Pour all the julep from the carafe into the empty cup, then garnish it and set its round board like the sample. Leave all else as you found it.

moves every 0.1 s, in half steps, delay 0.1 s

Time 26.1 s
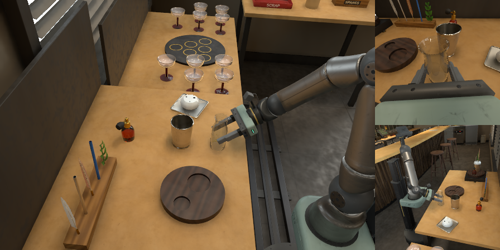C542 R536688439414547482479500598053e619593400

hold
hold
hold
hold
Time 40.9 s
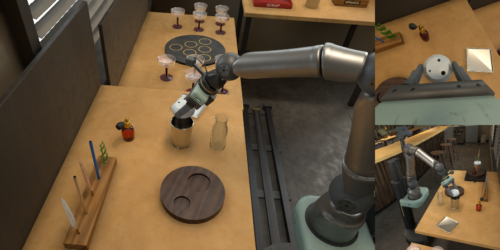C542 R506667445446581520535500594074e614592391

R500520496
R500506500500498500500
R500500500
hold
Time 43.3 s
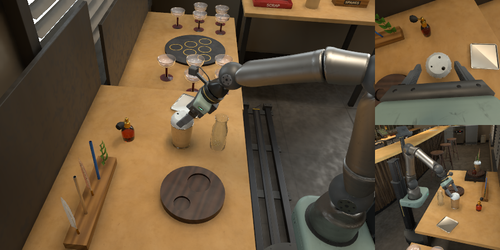C542 R510667441445581520533500594085e618592388

R461470437499492503500
R431496426501490502486
R425512423502488503500
R427524426500486504490
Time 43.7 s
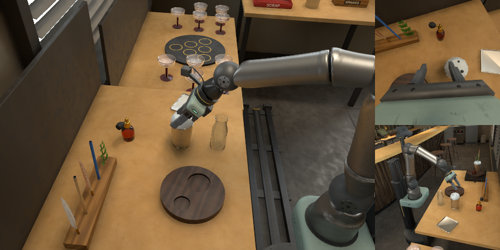C542 R498664426442580516526500596056e614592388

R429536430500488504500
R432544430500488504491
R432546430500488504500
R432546430500488504493
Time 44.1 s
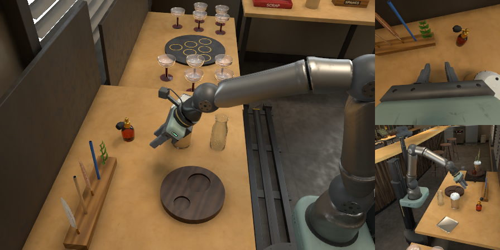C542 R483673411439578510517500599037e602595390

R431544429500488504500
R431540429500488504495
R431538429501488506500
R432534430501488506497
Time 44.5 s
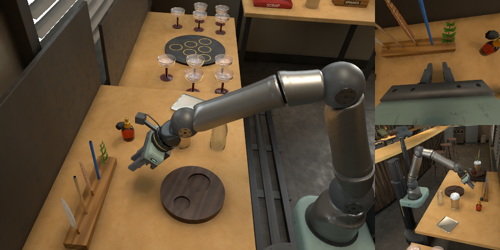C542 R468682395435576505508500600025e588600388

R434530431500488504500
R446522443499490503500
R462516460499494503500
R478510478501496502500
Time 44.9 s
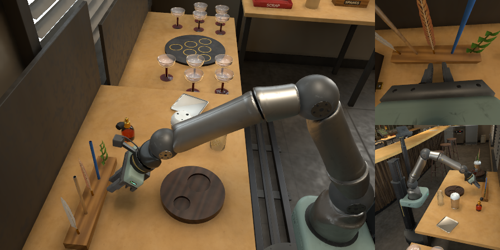C542 R456688383434575500501500600022e577606385

R491504491501498502500
hold
hold
hold
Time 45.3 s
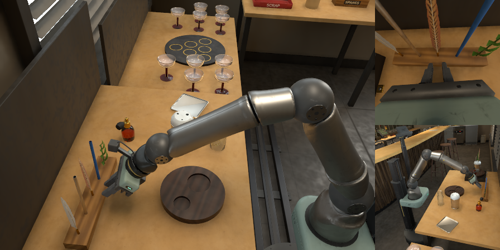C542 R454688382433574500500500600022e576607385

R489504501500500500497
R477510504500500500496
R463518504500500500497
R459520504
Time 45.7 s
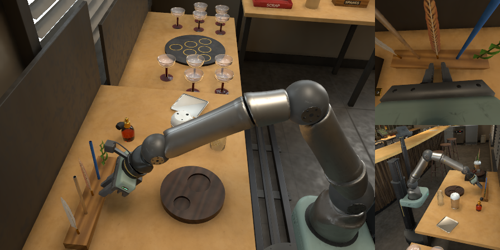C542 R450690382433574500500500600016e572610385

R464518502
R475512500500502500500
R487504501
R496502500500500500500
